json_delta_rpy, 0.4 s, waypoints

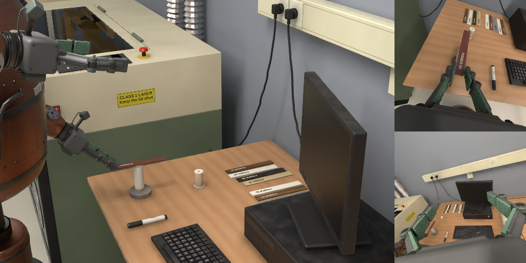R 474 -103 681, 54 81 -25, 83 -56 -2, 138. L 169 425 142, 55 45 -70, 63 -78 0, 26. Camera 983 -1059 994, -29 86 -41, 95 31 -3

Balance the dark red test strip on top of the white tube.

{"right": {"position": {"x": 0.0, "y": 0.2, "z": -0.5}}, "left": {"position": {"x": 0.1, "y": -0.8, "z": -1.9}, "rotation": {"roll": -0.1, "pitch": 0.0, "yaw": 0.0}, "grip": 0.09}}
